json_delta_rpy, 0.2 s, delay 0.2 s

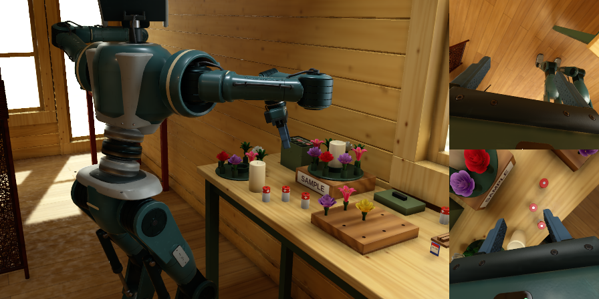R 380 -306 198, 16 -26 -95, -85 -53 1, 65. L 381 439 296, 0 0 -100, 0 -100 0, 110. Base. Camera -777 -1066 595, 71 63 -30, 67 -75 1

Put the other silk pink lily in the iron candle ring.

{"right": {"position": {"x": -5.7, "y": -47.8, "z": -1.0}, "rotation": {"roll": -0.3, "pitch": -0.5, "yaw": -1.8}}}
